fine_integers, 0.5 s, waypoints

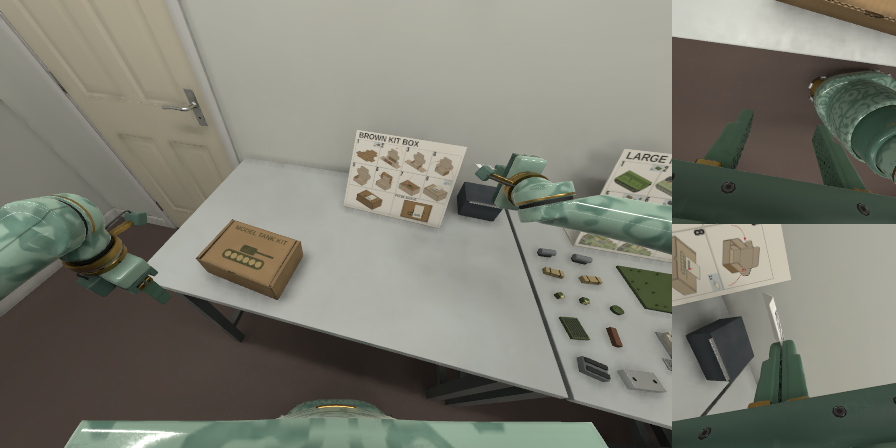R 611 -413 1064, 92 -24 -32, 31 -8 95, 0. L 334 383 961, -1 0 -100, -35 -94 0, 60. Base. Head 0 49. Camera 135 0 1400, 66 0 -75, 0 -100 0
61088,-41275,106420,15799,12211,8746,25,33448,38337,96096,30913,-5509,-80,6045,0,0,0,22,8492

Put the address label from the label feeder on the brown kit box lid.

56536,-28790,109085,15567,12512,9035,33,33432,38349,96111,30913,-5511,-68,6045,1,-4,0,29,8492
